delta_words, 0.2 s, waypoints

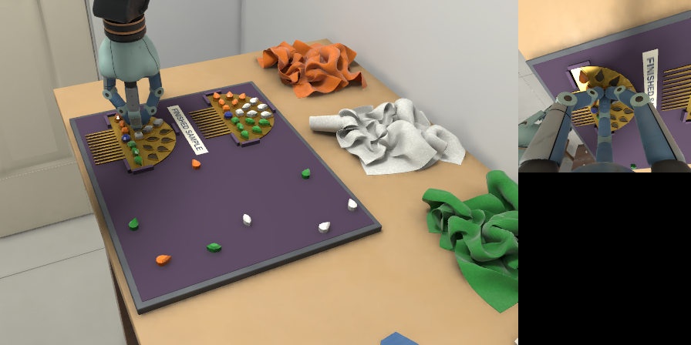R -184 501 743, -1 100 0, 94 1 -34, 4, tips 0 -10 146, 8 5 146, -8 5 146. Base. Camera 1335, 2 63 77, 100 -3 0

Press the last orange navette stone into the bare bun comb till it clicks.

R up 2 tipaway 0 open 14t500494501i508504502m494504501
